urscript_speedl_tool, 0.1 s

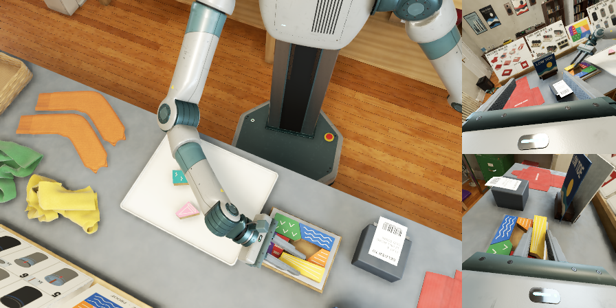R 132 1050 171, 75 57 -33, -40 -1 -92, 35. L 551 774 314, -57 33 -75, -74 19 65, 128. Base. Camera 1115, -4 90 43, 100 4 0

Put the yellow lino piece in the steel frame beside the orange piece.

speedl(in_tool([-0.020, -0.015, 0.008, 0.00, 0.00, 0.00]), a=5) # right
rq_move(201) # right
speedl(in_tool([0.000, 0.000, 0.000, 0.00, 0.00, 0.00]), a=5) # left
rq_move(0) # left
set_base([0.000, 0.000, 0.00])
